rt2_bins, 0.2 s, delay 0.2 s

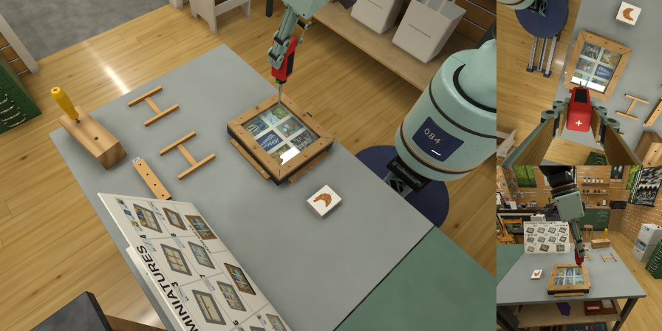R 522 -351 1077, 4 -24 -97, 98 20 -1, 41. Base. Camera 972 73 1583, -32 -39 -86, -78 62 1

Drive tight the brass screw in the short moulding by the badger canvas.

0 136 120 124 128 128 126 209 128 128 128
